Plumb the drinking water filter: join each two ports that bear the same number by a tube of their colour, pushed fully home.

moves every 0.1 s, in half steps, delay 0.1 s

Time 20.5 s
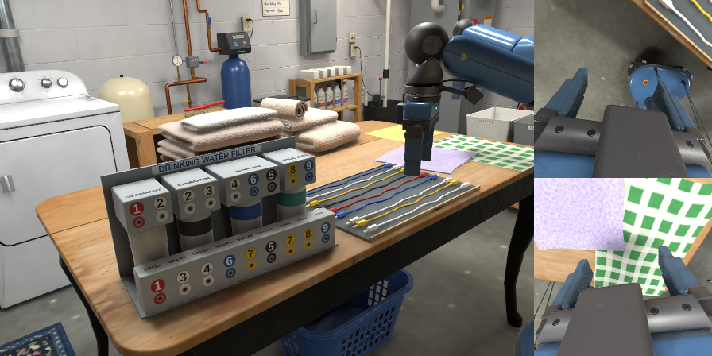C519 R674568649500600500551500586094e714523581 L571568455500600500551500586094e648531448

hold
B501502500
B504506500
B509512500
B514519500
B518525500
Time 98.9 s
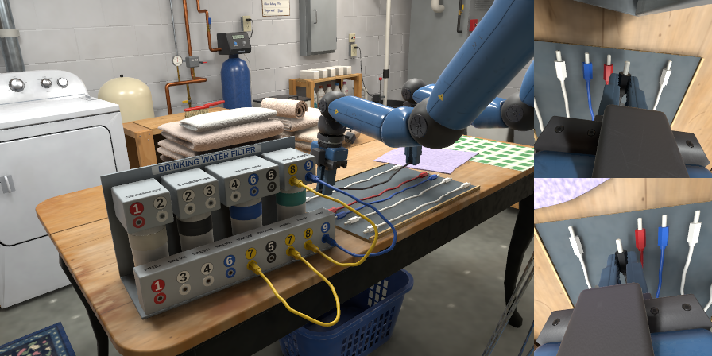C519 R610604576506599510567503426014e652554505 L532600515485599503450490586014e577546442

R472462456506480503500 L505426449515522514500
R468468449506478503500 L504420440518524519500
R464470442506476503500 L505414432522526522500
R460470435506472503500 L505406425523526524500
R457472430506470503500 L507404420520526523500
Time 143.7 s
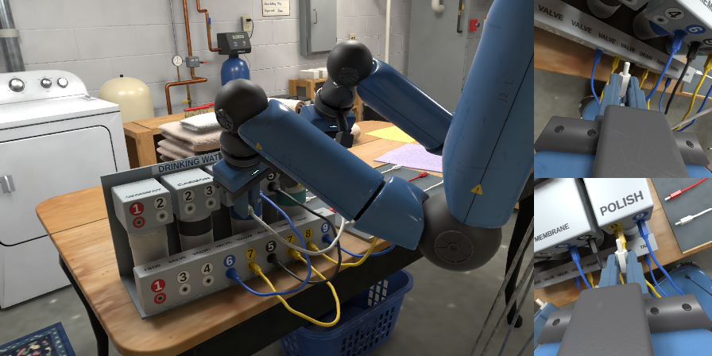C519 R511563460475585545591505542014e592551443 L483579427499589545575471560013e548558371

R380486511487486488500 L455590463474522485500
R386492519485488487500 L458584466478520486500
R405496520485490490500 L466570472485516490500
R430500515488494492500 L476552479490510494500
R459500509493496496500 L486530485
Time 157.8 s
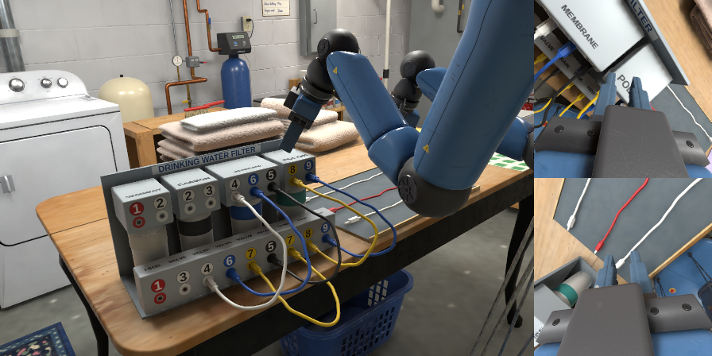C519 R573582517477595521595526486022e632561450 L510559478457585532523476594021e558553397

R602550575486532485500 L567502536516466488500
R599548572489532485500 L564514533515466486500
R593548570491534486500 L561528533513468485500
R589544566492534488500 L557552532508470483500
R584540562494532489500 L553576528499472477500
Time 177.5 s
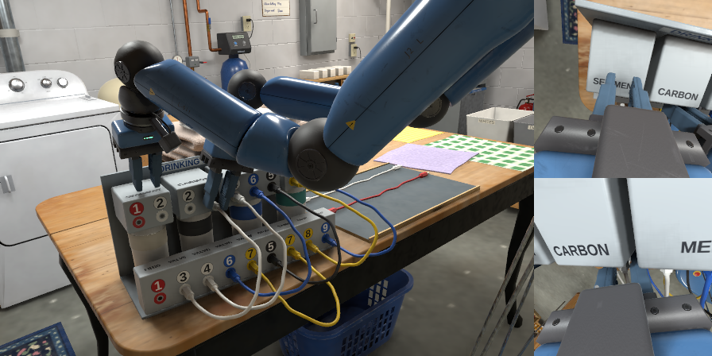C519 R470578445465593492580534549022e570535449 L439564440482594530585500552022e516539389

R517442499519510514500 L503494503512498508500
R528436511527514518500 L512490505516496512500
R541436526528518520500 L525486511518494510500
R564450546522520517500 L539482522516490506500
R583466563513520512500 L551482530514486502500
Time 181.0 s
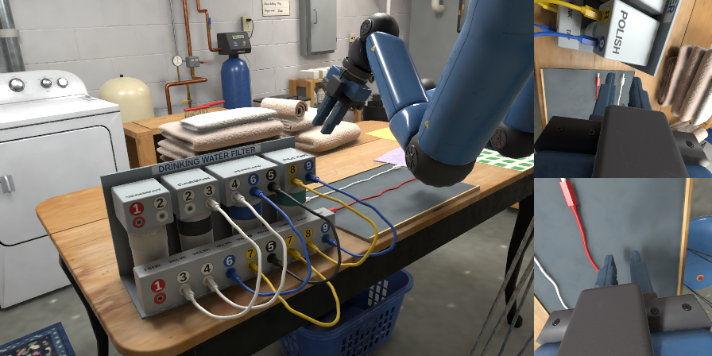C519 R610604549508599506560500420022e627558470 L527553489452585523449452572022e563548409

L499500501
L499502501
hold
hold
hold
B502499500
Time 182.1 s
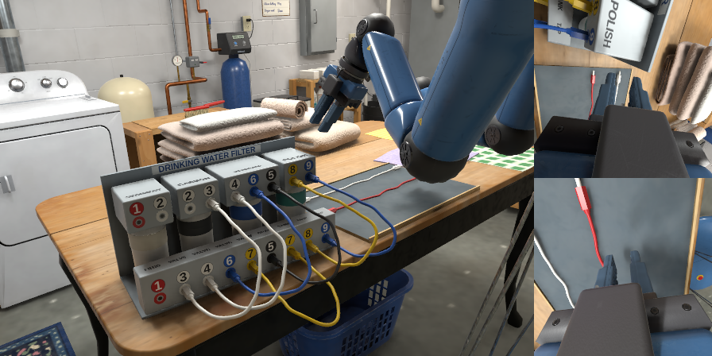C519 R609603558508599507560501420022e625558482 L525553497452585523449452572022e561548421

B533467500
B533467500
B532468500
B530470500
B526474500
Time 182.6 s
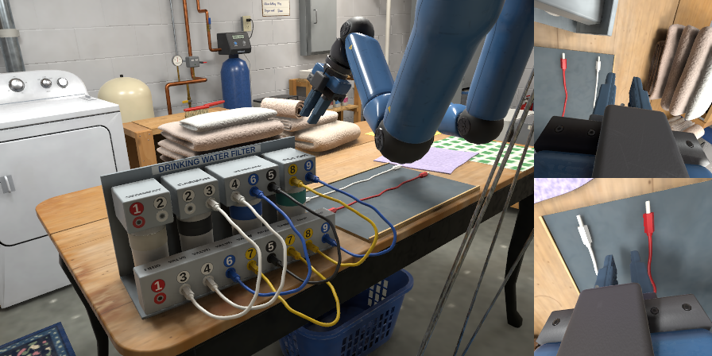C519 R605604584508600506560500420022e622558507 L521554524452585523449452572022e557548446

B521479500
B514486500
B507493500
hold
hold
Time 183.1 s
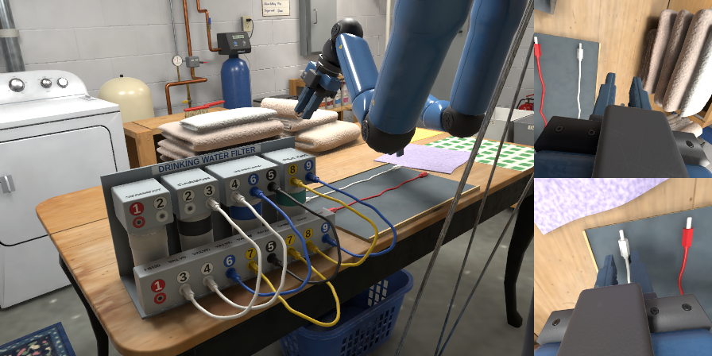C519 R603604597508600505560500420022e620558517 L520554537452585522449453572022e556548456

hold
hold
hold
hold
hold
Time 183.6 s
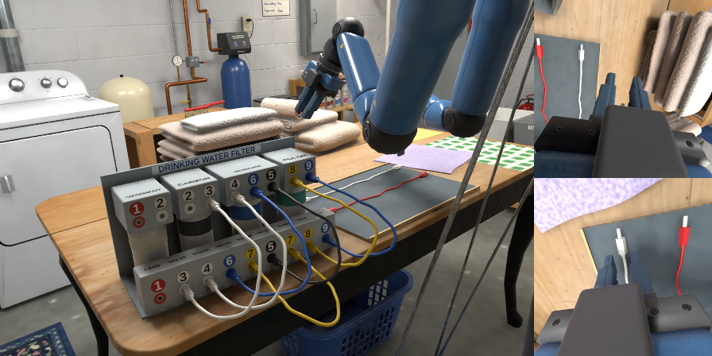C519 R603604596508600506560500420022e620558516 L520554535452585523449452572022e556548455

hold
L500500497
R500500500 L500514500
R499504501 L500534500500502497500
R500508503 L501562501498504493500
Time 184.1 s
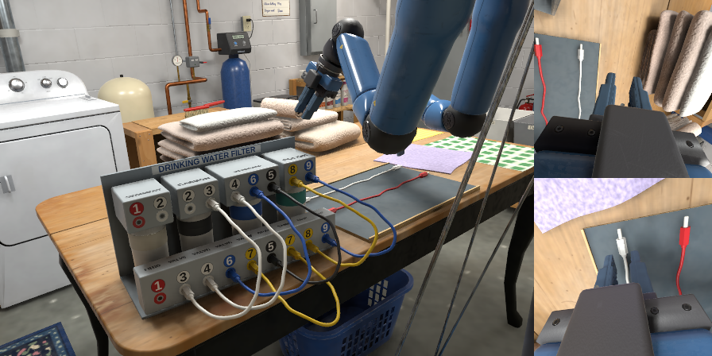C519 R603604596508600506560500420022e620558516 L520555535452585523449452572022e556548455

R501508501 L500588503495504488500
R500510500 L500610500489502479500
R499514501 L500624500481504473500
R500514503 L501632501474504469500
R500512503 L502628504471502466500
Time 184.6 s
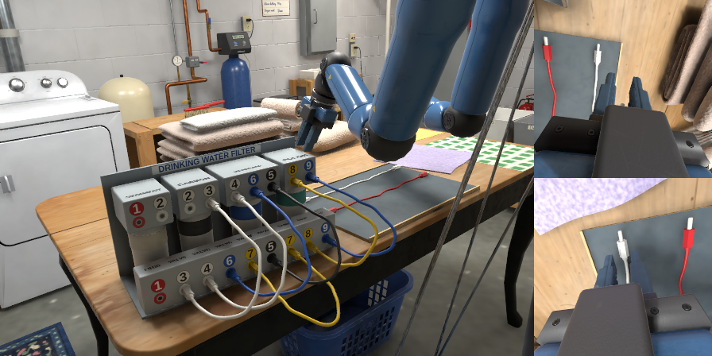C519 R603607596508600506560500420022e620558516 L520585536469594514445471578022e553549453

R500512503 L501608501473502470500
R500510500 L501584501480502477500
R500504500 L503556500489500485500
R500502500 L501532499494500492500
L501514499
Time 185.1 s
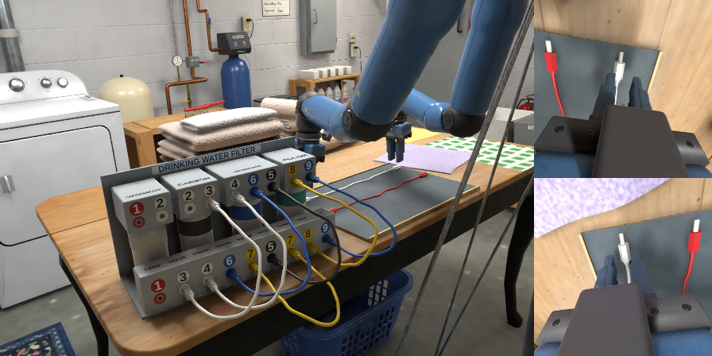C519 R603610597508600506560500420022e620558516 L520608536490599495442498581022e547542462

L500502500
hold
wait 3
R501498499
hold
hold
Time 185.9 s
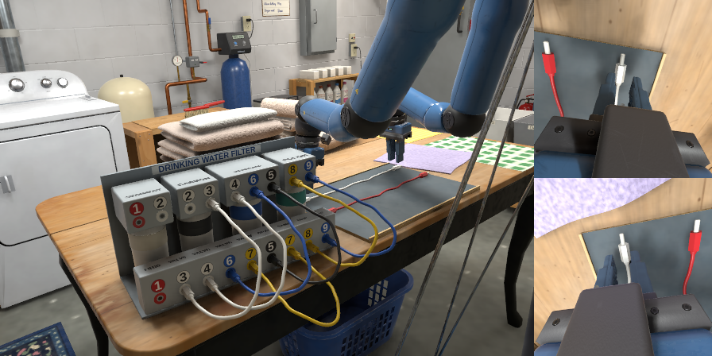C519 R603610597508600506560500420022e620558516 L520610536491599494442500582022e547541463

hold
R501512499 L500512497
R500526497 L501526496501498499500
R500534497 L501532496
R500534497 L503532497
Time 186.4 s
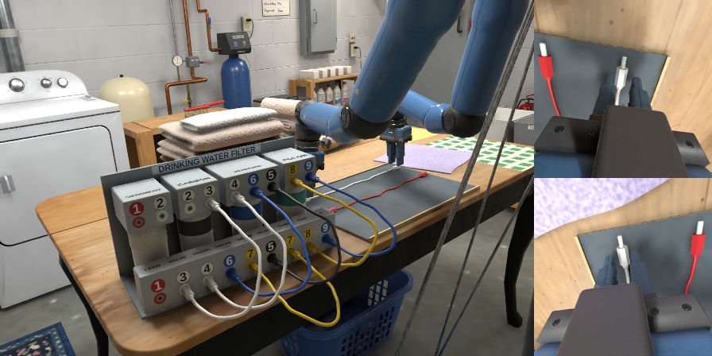C519 R603614597508600506560500420022e621558516 L521615535492600494441500581022e547541463

R500524497 L501524499500500500500
R500512500 L500512500
hold
hold
hold
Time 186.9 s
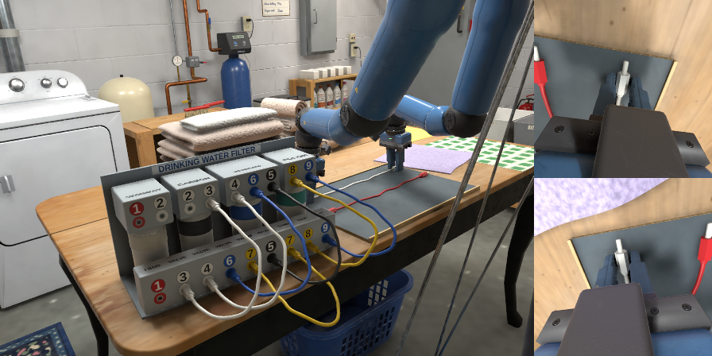C519 R603618596508600506560500420022e621558516 L521618535492600495441500581022e546541464

R500502500500500500478 L500504500500500500478
hold
hold
hold
hold
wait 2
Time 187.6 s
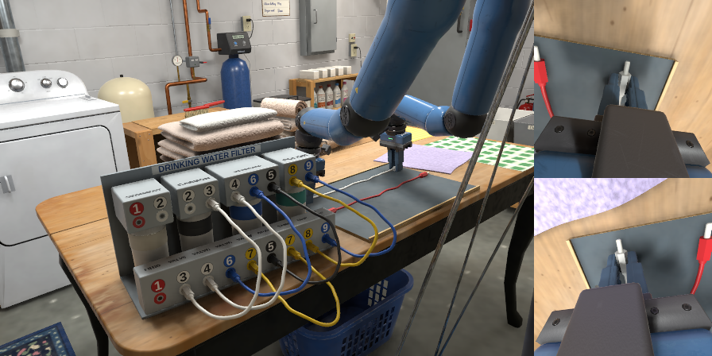C519 R604618596508600506560500420014e621558516 L521618535492600495441500581014e546541464

hold
R499488501 L500488500
R500472500 L503472497500502500500
R500456492501494499500 L512454484500510503500
R502444480504486498500 L522442466502518504500
R504444469507480498500 L537438447503528505500
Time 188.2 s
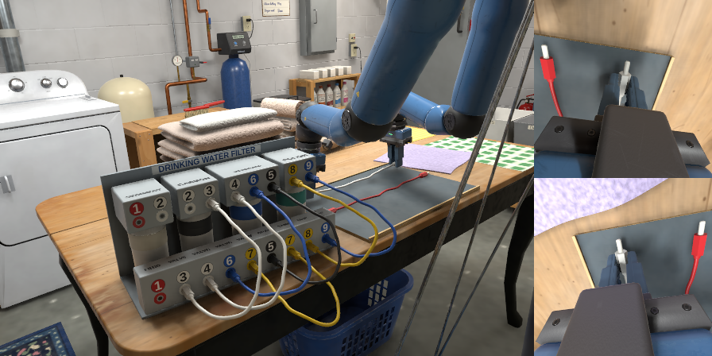C519 R603611595508599507563501422014e621559513 L522610533491599496446499584014e549546457

R504448463507476498500 L546440434505536507500
R503456457505472497500 L556446422505542507500
R503462452507468495500 L563452414506548508500
R504466447507466495500 L557454425506548508500
R504466447504468496500 L542454447505546507500
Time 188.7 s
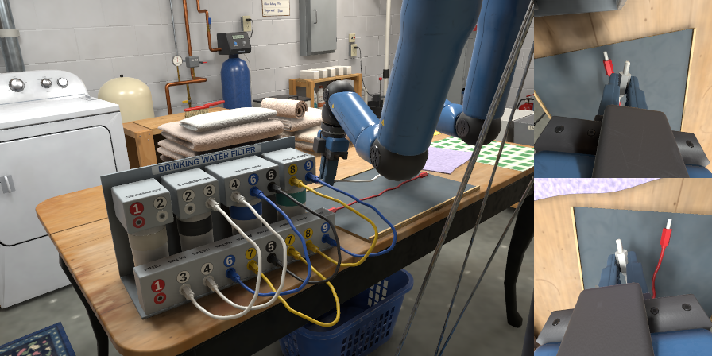C519 R604599585508598515579503439014e624561502 L535597516485599505477491597014e557557436

R503470454501474496500 L525458474503540503500
R504476466500480494500 L508468497501530501500
R500486479498486496500 L498480511500520500500
R499492489 L495488514500510500500
R501498496499498499500 L496494510500504500500
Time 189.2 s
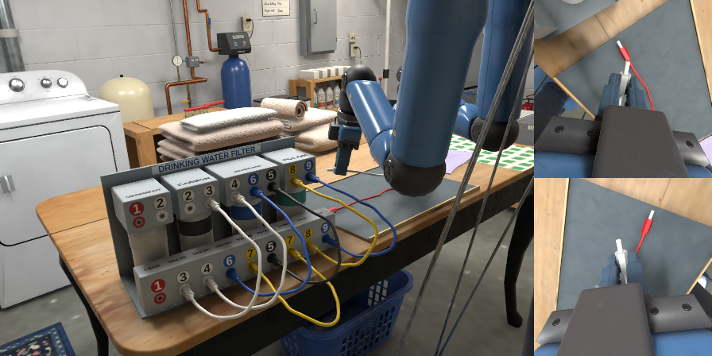C519 R605591574508598519591501459014e628561492 L541587510485598513510488599014e559559429

R501498499
hold
hold
hold
B495502507
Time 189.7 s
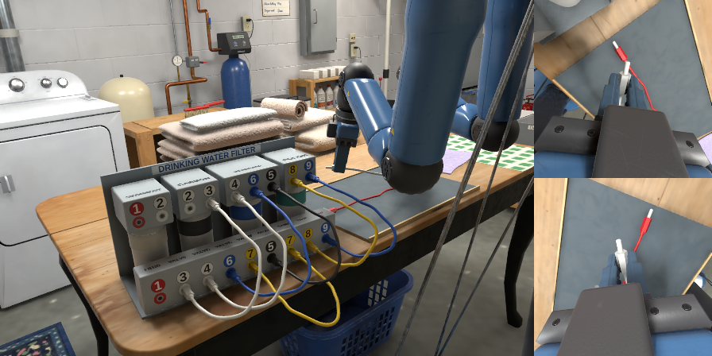C519 R605591573508598519591500459014e628561492 L540586511485598514511488599014e559559429

B483507523
L500498497 B469512541
B460515551
B459515552
B466512544
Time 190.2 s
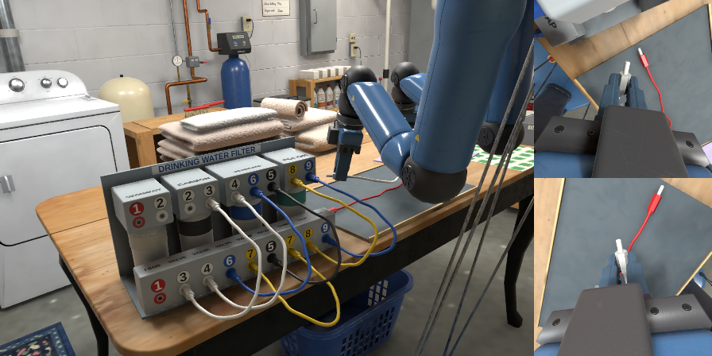C519 R596591559506598519596500471014e629561480 L540586489483598511498488599014e571559408

B479507528
hold
hold
hold
hold
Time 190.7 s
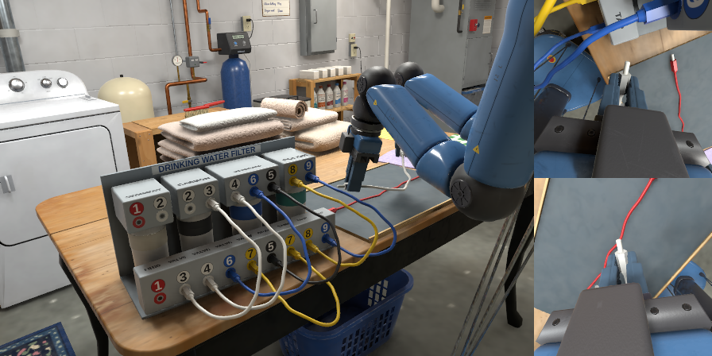C519 R593591551504598520598500478014e631561476 L542586477482598511491488599014e576559401

hold
hold
hold
hold
hold
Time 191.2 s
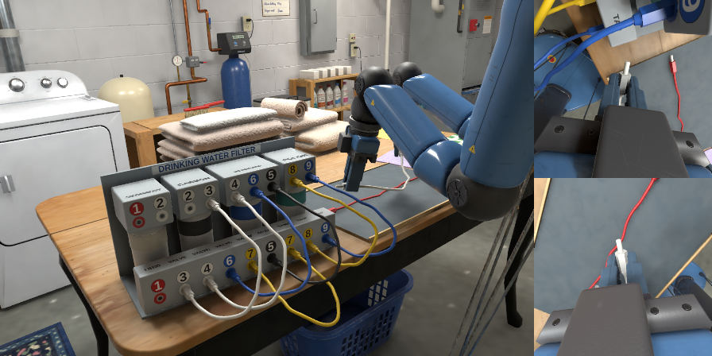C519 R593591551504598520598500478014e631561476 L542586477482598511491488599014e576559401

hold
hold
R501496494 L502496496
R495494486501498502500 L496486491504504502500
R485492476504494502500 L489474486508506507500
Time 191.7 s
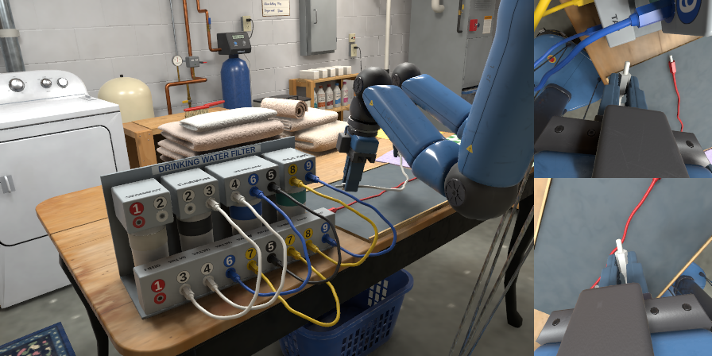C519 R592591551504598520598500478014e631561476 L541586477482598510491488599014e576559401

R473488458507490502500 L478456477515510514500
R463482438508488504500 L467442470522516519500
R451476419511484504500 L458440464523520520500
R443472405511480504500 L448446461520522520500
R439472399511480504500 L441464462514524515500
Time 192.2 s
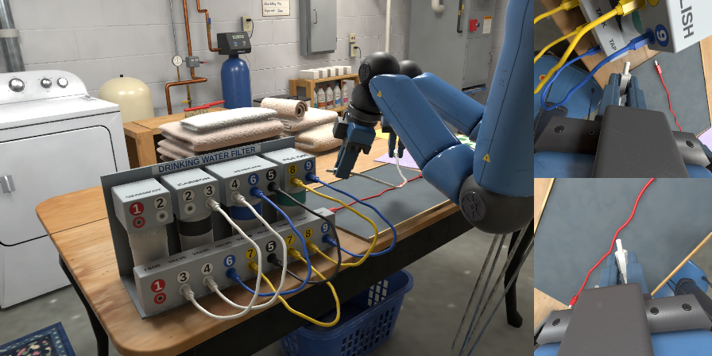C519 R582586535499596528599504490014e641560470 L533572469471591530509471595014e579561389

R436472395509480506500 L438482464507524510500
R432474393510480507500 L437494463503526508500
R431474392513480510500 L436498461499526506500
R433474391514482515500 L436500461496526505500
R431474389516484518500 L436500461498526504500
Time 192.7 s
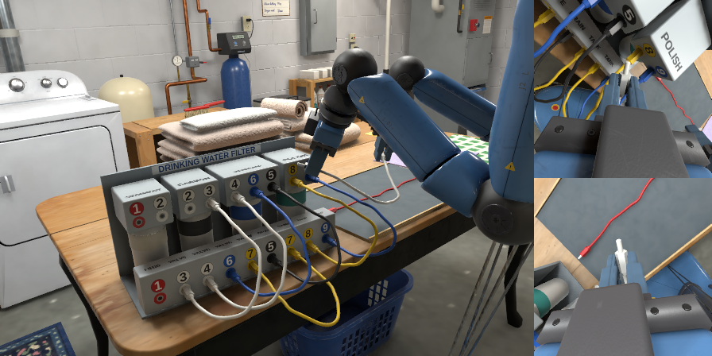C519 R564578506486591539599511510014e644560479 L515568459474587542534468588014e577561387

R427474393518486521500 L436500458499524506500
R422472396518486521500 L433498458499524506500
R414472402516486515500 L432500459501524504500
R407472413513486508500 L430500457501522504500
R397474420511486502500 L429500456501522504500
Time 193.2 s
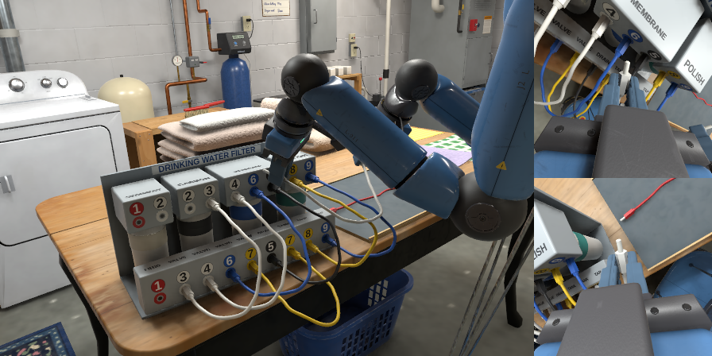C519 R546572480467580550594524524014e631561480 L499568449480586547553470579014e570560388

R392474426508484497500 L429500456501522504500
R390474430504484492500 L429500456501520504500
R389476433502484489500 L429500456502518503500
R389478439499484486500 L429500456502518503500
R389478446494484482500 L430500457501516504500
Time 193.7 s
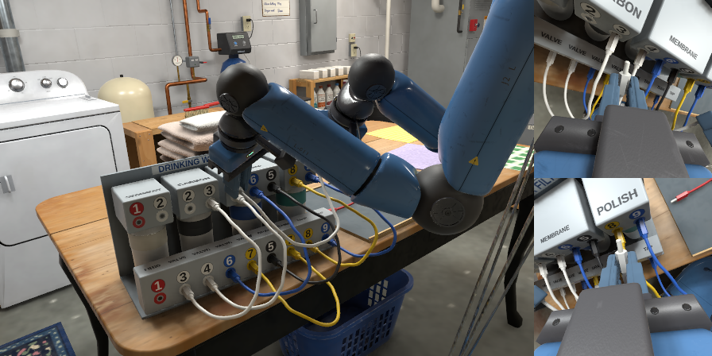C519 R517565460464579550591517539014e601555464 L479569436487585552569470566014e555556389

R386480461492486479500 L434500459500514503500
R383484481490488480500 L440502463497514500500
R379488499487490480500 L442508466491516494500
R378492514484492482500 L444512472484516489500
R390498520485492486500 L447514480480514487500
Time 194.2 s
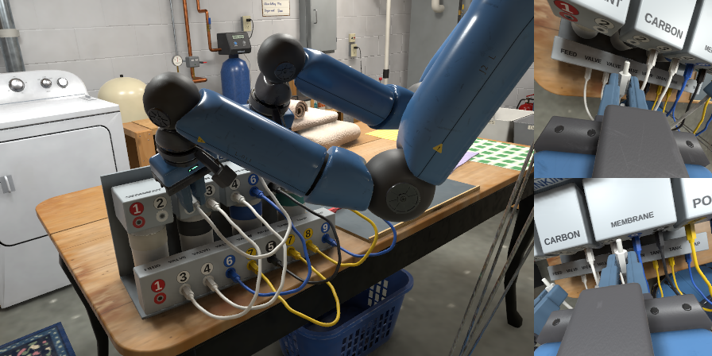C519 R485560451475588541587502548014e570535455 L461570425495586551578471555014e538549387

R407502520486494491500 L456514485480514487500
R436502515489496496500 L470508493486510491500
R462500509493498498500 L480504497491506494500
R482500506 L492500499495502496500
hold
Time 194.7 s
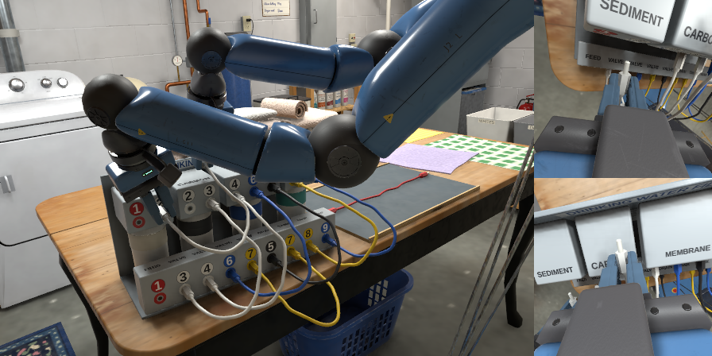C519 R463561455481593531585500552014e551512458 L450573422510592539581470550014e522538389

hold
hold
R500500500
hold
L503500500
hold
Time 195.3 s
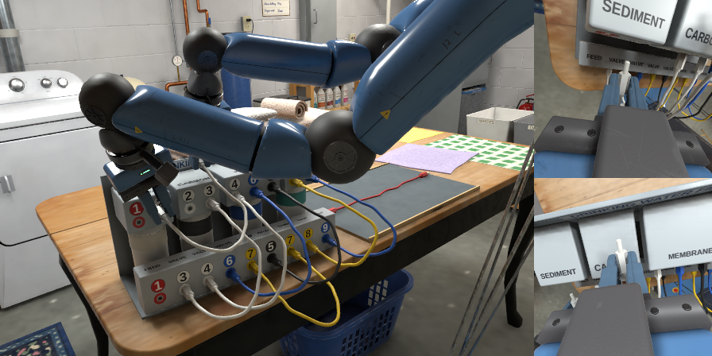C519 R462560455481593530585500552014e551511458 L450573422510592538581470550014e521537390

hold
hold
R503506500 L504510505493504498500
R504514502 L507522512487506492500
R504520502499500498500 L508530517482508489500
R504520502 L508532517480508490500
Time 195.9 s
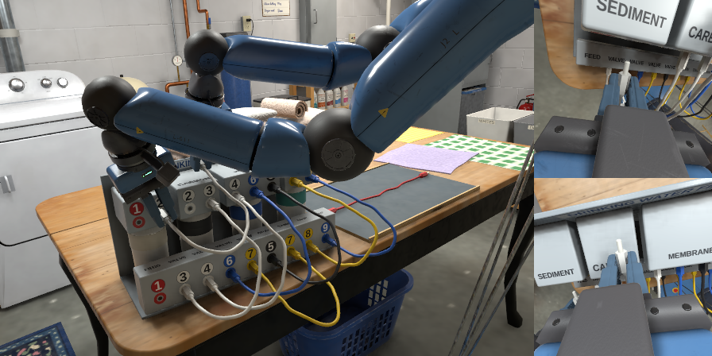C519 R463562455481593530585500552014e551512458 L451576423515594531581470550014e519535393

R504514502 L504520512487506492500
R503508500 L502506506
R502502499 L498500507
R502500499 L492498513
L489498518
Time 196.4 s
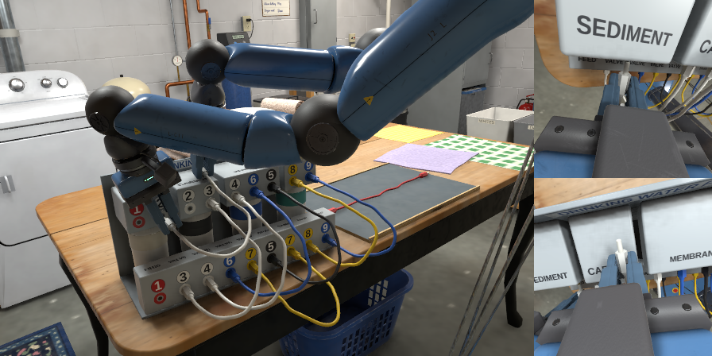C519 R463565455482594530585500552014e551513458 L452580426521595523582470549014e517532396

L490500520
L490498520
L490498517501500502500
L492498513
hold
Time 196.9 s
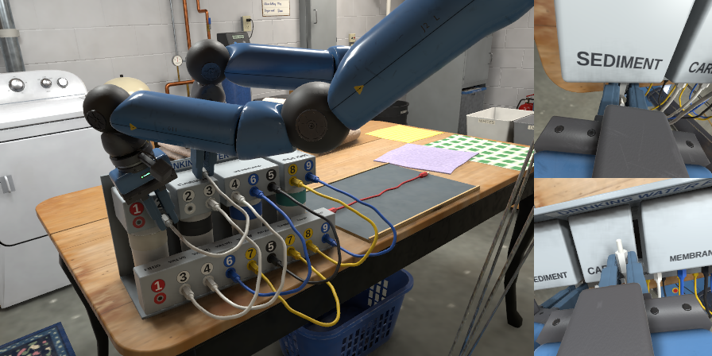C519 R463565455482594530585500552014e551513458 L449580430521595523582470549014e515528398

hold
hold
hold
hold
R500500503 L496498505
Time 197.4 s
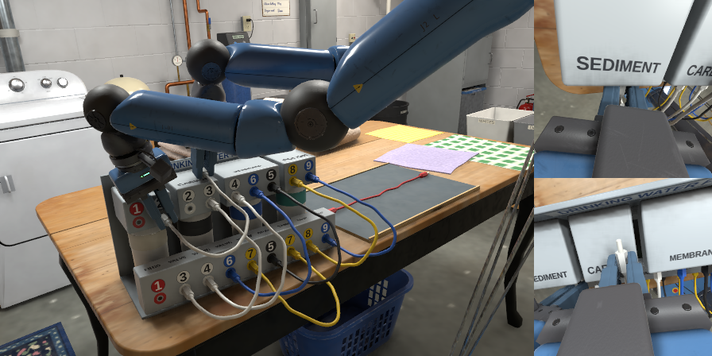C519 R463565455482594530585500552014e551513458 L449580431521595523582470549014e514528398

hold
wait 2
R504518499 L491496512502498503500
R508530497499500498500 L487496520
R506526498 L484494525504500505500
L482494529
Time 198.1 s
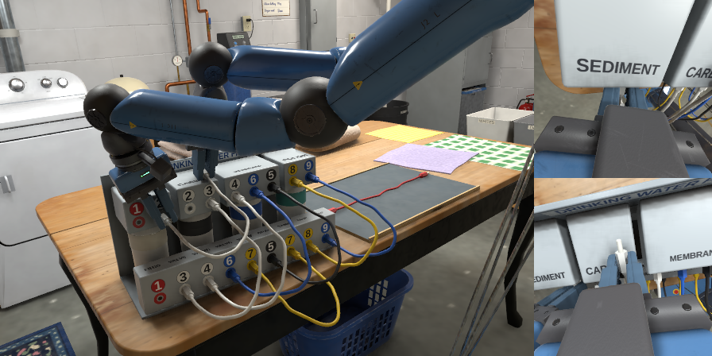C519 R464566455481593531585500552014e552514458 L449580431520595522582471550014e514527399

L482494529
L482494526
hold
hold
R505526496496500495500 L484494522
hold
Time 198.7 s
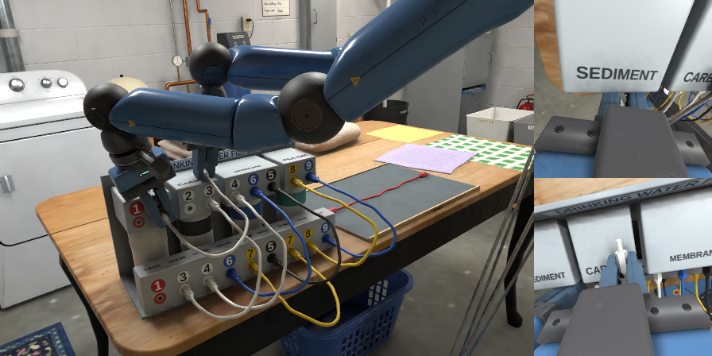C519 R464566455481593531585500552014e552513458 L448580432520595522582471550014e513526400

L489496516
L496498505504500502500
L500498497502500499500
L504500492500500497500
R506526501 L506500491
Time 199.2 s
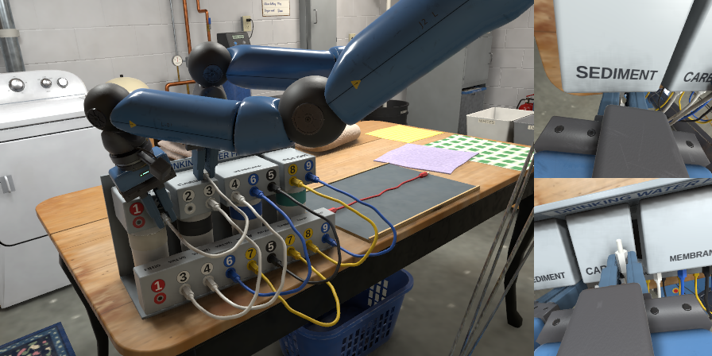C519 R464566455482594530585500552014e552513458 L448580432520595522582471550014e513527399

hold
hold
R506506501 L503500498498502497510
R506490501 L500500500498502497508
R504486499 L500500500
